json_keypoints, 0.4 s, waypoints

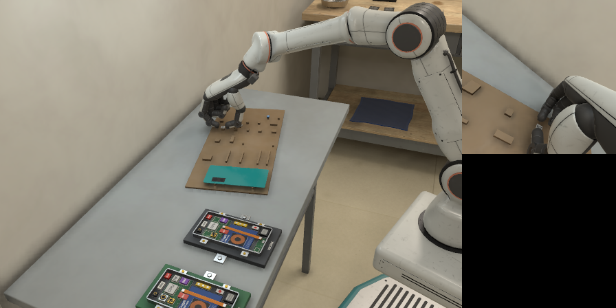R 743 128 13, -4 8 -100, 88 47 0, 5, tips 24 48 155, 25 86 157, 9 62 105, -14 57 94, -31 56 84. Base. Camera -74 927 706, 58 -58 -57, -74 -67 -5
{"arm": {"points": [747.5, 119.0, 132.8, 731.6, 122.2, 13.2, 753.6, 134.0, 13.2], "thumb": [24.3, 47.6, 154.7], "index": [25.1, 86.2, 156.8], "middle": [9.2, 61.5, 104.9], "ring": [-13.7, 57.5, 94.1], "little": [-30.5, 55.7, 84.4]}, "base": [0.0, 0.0, 0.000]}

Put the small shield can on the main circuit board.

{"arm": {"points": [747.4, 119.5, 132.7, 733.7, 124.0, 13.1, 751.3, 133.4, 13.2], "thumb": [24.3, 52.6, 154.7], "index": [25.6, 79.1, 156.9], "middle": [9.1, 61.3, 104.7], "ring": [-13.7, 57.5, 93.6], "little": [-30.0, 55.8, 84.1]}, "base": [0.2, 0.2, 0.000]}
